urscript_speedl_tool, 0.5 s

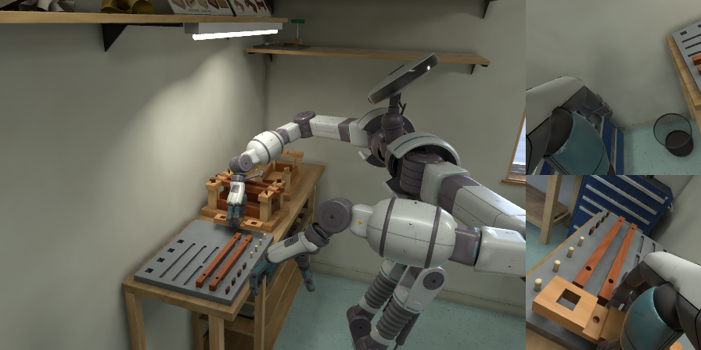R -87 838 1563, 7 100 -3, -33 0 -94, 43, tips 22 26 153, 30 89 154, 5 90 154. L 69 654 863, 0 100 0, 100 0 2, 119, tips 22 14 152, 30 -130 154, 6 -130 154. Base. Camera 920, 1 37 93, 100 -2 0

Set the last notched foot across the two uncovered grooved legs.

speedl(in_tool([0.009, 0.001, -0.119, 0.00, 0.00, 0.00]), a=5) # right
rq_move(196) # right
set_thumb([-0.001, -0.010, 0.002]) # right
set_index([0.000, 0.006, 0.002]) # right
set_middle([0.001, 0.005, 0.001]) # right
speedl(in_tool([0.000, 0.000, 0.000, 0.00, 0.00, 0.00]), a=5) # left
rq_move(0) # left
set_thumb([0.000, 0.000, 0.000]) # left
set_index([0.000, 0.000, 0.000]) # left
set_middle([0.000, 0.000, 0.000]) # left
set_base([0.000, 0.000, 0.000])
